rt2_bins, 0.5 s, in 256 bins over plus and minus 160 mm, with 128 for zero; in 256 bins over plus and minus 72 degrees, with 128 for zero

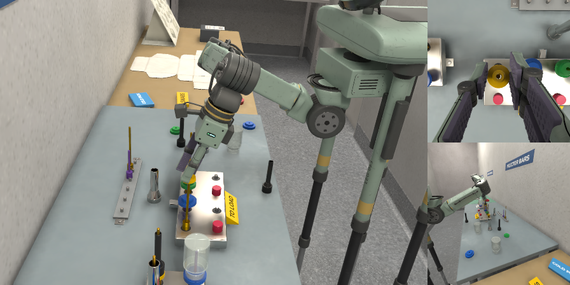R 692 273 187, 35 -9 -93, -24 -97 0, 26. Base. Camera 883 1099 715, -25 -85 -47, -97 24 7

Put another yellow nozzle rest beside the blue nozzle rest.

0 129 128 90 128 128 128 255 128 128 128
